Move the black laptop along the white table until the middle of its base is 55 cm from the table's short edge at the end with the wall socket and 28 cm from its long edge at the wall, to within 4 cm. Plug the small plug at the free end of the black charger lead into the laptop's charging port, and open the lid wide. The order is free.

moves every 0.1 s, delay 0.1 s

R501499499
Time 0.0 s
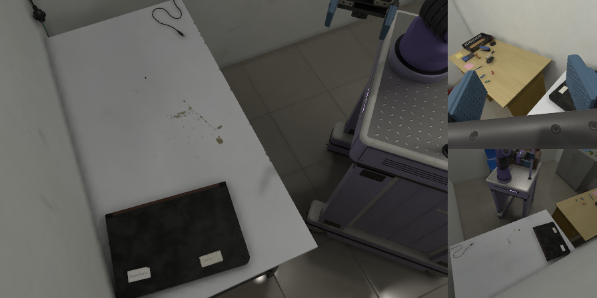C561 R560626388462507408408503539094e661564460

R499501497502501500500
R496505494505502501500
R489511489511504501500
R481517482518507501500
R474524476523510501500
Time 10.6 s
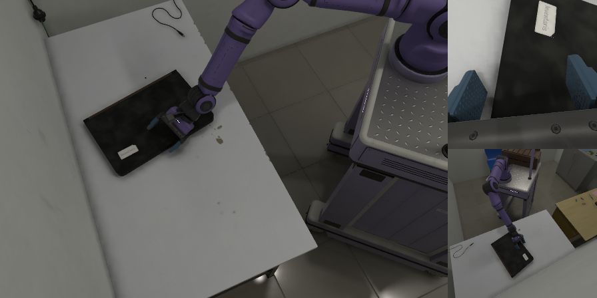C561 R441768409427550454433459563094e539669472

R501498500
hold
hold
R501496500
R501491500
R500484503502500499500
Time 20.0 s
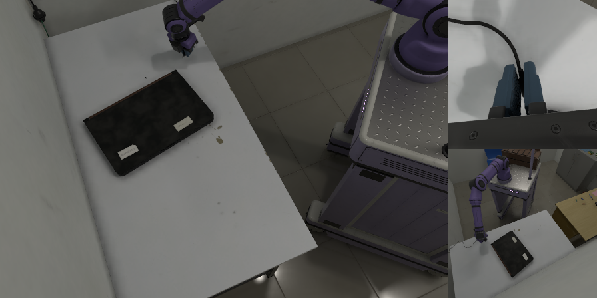C561 R462769504513598516577500437009e545668497

R506500483500518500500
R505500488500513500500
R503499492500508500500
R502498496
R501499498
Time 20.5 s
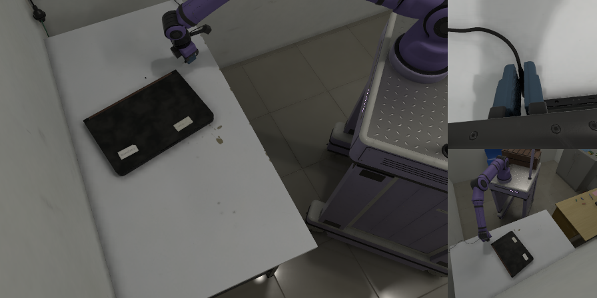C561 R464770497517598512558500419009e544667495

hold
hold
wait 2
R501498499
hold
hold
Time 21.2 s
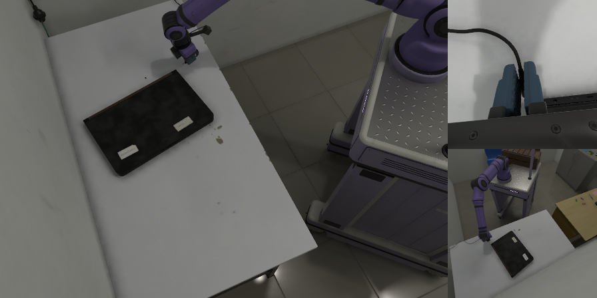C561 R464770497517598512558500419009e544667495

hold
R502501497
R503504493
R505507488
R507510485
R507510485
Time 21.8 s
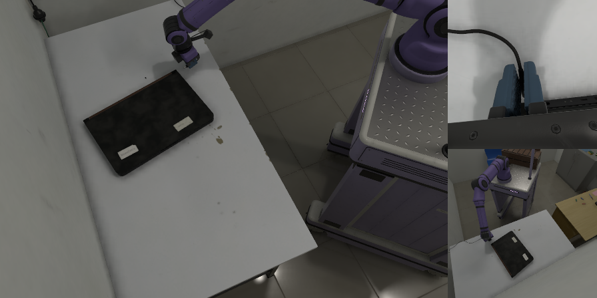C561 R466773492517598512558500419009e544667493

R505509486e499505498
R501506488
R499503490
R497500492
R497500495
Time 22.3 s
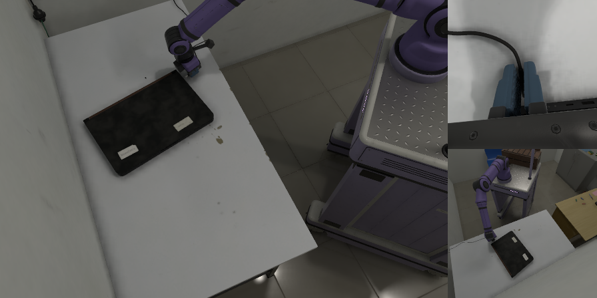C561 R466777486517598512558500419009e543669491

R497499497
R498499498
hold
hold
hold
R499499499
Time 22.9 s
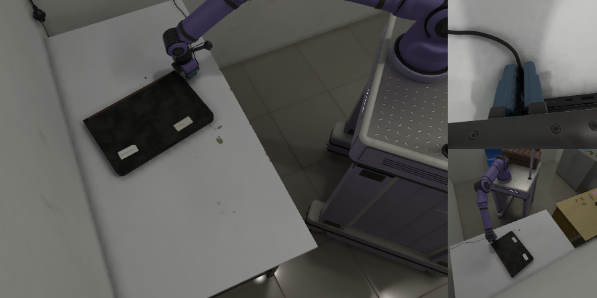C561 R465777485517598512558500419009e542671490

R498499499
R498499498
R498499497
R498499497
R498499497
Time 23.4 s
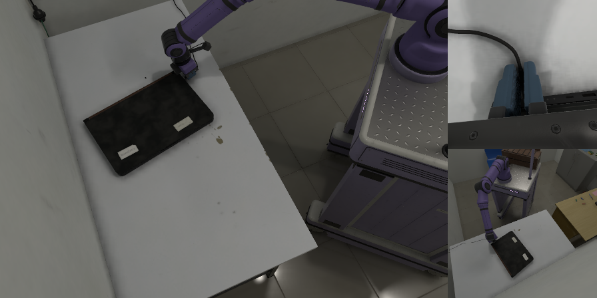C561 R464777484517598512558500419009e542672488

R499499498
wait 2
R499499498
R497499496
R495499495
R495499495
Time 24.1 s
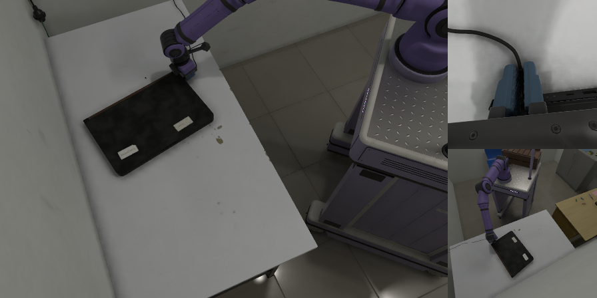C561 R463777484518598512558500419009e541674487

R495499495
hold
R498499497
R499499498
R501499499
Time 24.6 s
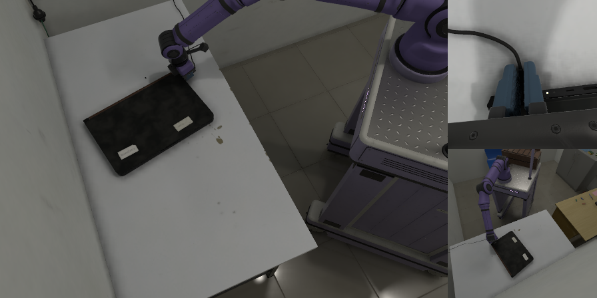C561 R462777483518598513558500419009e541674486

R502499500
hold
hold
hold
R501499499500500500521
hold
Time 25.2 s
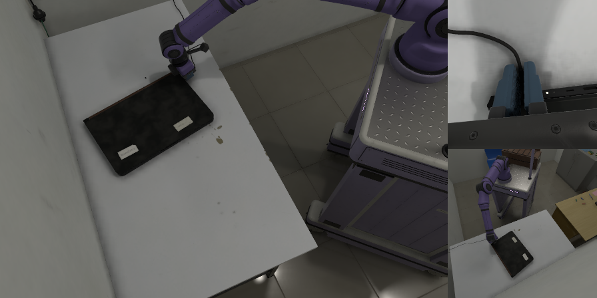C561 R462777483517598512558500419009e541674487

hold
hold
R501498500
R501494500
R501489501
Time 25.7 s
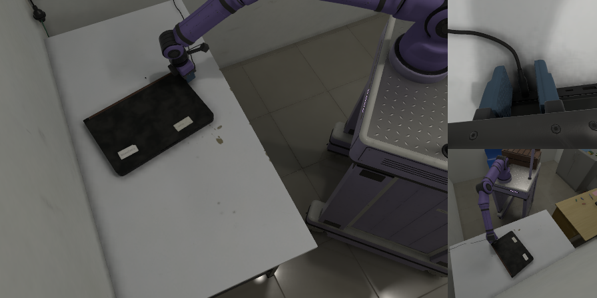C561 R462776483517598512558500419030e541673487

R501481500500500501500
R500474497500500504500
R495471490501499510500
R489473481502499517500
R482476470502498524500
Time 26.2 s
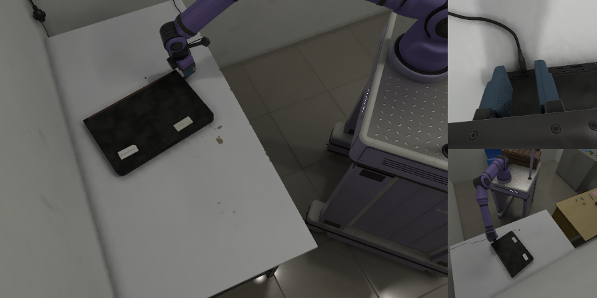C561 R459764479502599514558510419030e543657486

R478478461500498529500e505461479
R477480455496498530500
R479482452493497529500
R483485449492497524500
R487488448491497518500
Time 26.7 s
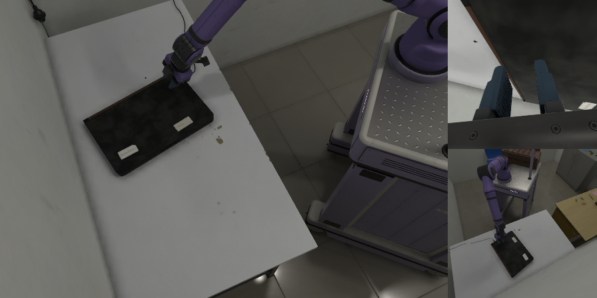C561 R448754454452588506550533420030e545639467

R491492450492497511500
R495495450494498505500
R498500452497499501500
R501504453
R505507455505502498500
